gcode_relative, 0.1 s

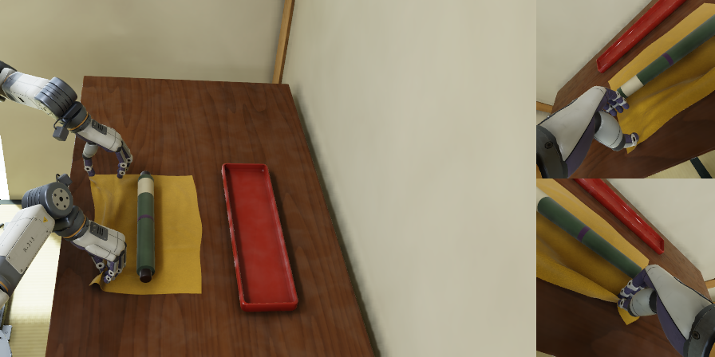R 490 -125 18, 1 0 -100, 100 -1 1, 0, tips 14 39 125, 21 49 125, 5 49 126, -12 47 122, -27 49 109. L 475 165 48, 1 0 -100, -100 0 -1, 51, tips 15 -14 124, 21 -80 126, 4 -80 125, -13 -81 122, -27 -82 109. Base. Camera 553 -1138 1080, 19 77 -61, 98 -14 13

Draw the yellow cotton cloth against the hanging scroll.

T2 G91 G1 X0.6 Y-1.2 Z-2.1 A0.2 B-0.1 C0.0 S51.1
